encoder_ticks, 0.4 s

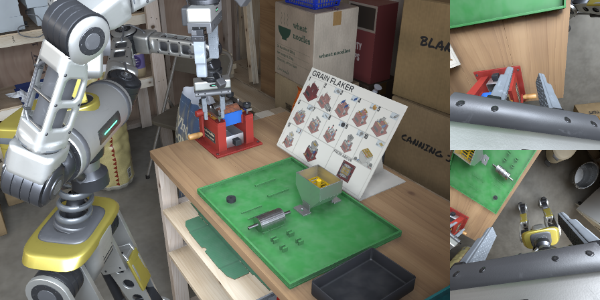R joints 157 -4 -119 61 -19 103 -125, 339 38 506, 0 0 -100, 0 -100 0, 110. L joints 63 113 -61 126 -80 87 -57, 250 447 197, 1 0 -100, -95 -31 -1, 42. Torso joints 450. Base. Camera 564 -904 817, -18 86 -48, 98 18 -5
3831,2003,695,2743,1834,3221,626,110,2768,3333,1349,3478,1142,3034,1403,42,450,0,0,2048

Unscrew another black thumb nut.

3831,2003,695,2744,1834,3220,626,110,2813,3434,1276,3294,1157,3051,863,42,450,0,0,2048
